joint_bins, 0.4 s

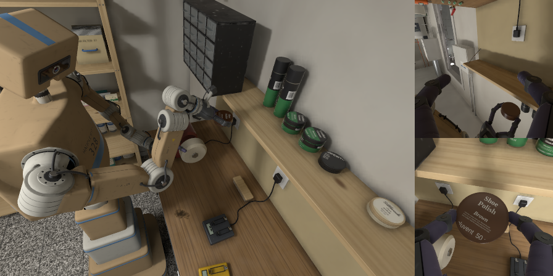R joints 58 -10 -17 102 -3 -107 106, 568 -110 489, 80 14 -59, 16 -99 -2, 69, tips 0 -45 146, 0 40 147. L joints 22 27 -72 104 16 -5 -61, 397 -38 236, 60 -80 0, 80 60 0, 98, tips 0 58 146, 0 -57 146. Torso joints 704. Camera 246 -656 958, 32 66 -68, 92 -38 7

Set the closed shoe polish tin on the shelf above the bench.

183 124 151 42 132 146 112 108 128 128 128 128 128 128 128 128 128 128 128 128 128 199 128 128 128 128 128 128 128
